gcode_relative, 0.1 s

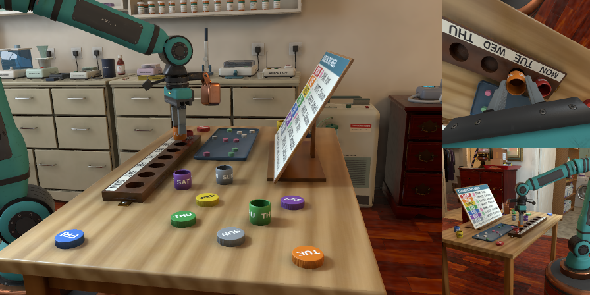R 480 126 830, 0 0 -100, -34 94 0, 37. Camera 489 -1068 1091, 9 96 -26, 99 -10 -3

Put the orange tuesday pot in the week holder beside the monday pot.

G91 G1 X-0.1 Y0.4 Z-0.5 A0.0 B0.0 C0.0 S27.4
